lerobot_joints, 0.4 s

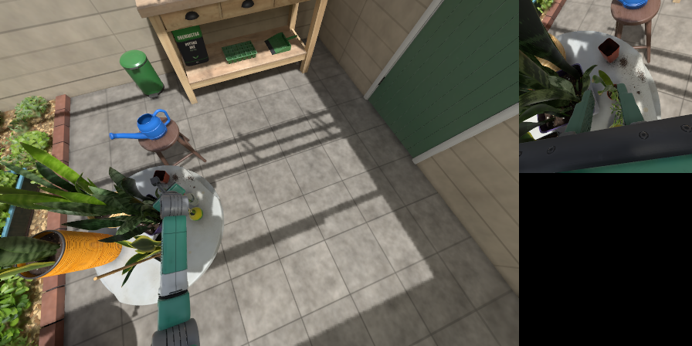R joints 80 -30 -93 90 3 -62 129, 423 404 813, 38 57 -73, 83 -56 -2, 34. Torso joints 314. Camera 256 3 1522, 36 2 -93, 5 -100 0
{"j1.pos": 80.2, "j2.pos": -30.3, "j3.pos": -92.6, "j4.pos": 89.7, "j5.pos": 2.9, "j6.pos": -61.7, "j7.pos": 128.7, "grip.pos": 31, "t1.pos": 314.1}

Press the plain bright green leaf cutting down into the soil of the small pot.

{"j1.pos": 82.0, "j2.pos": -27.2, "j3.pos": -95.8, "j4.pos": 88.8, "j5.pos": 8.6, "j6.pos": -61.9, "j7.pos": 120.6, "grip.pos": 27, "t1.pos": 314.7}
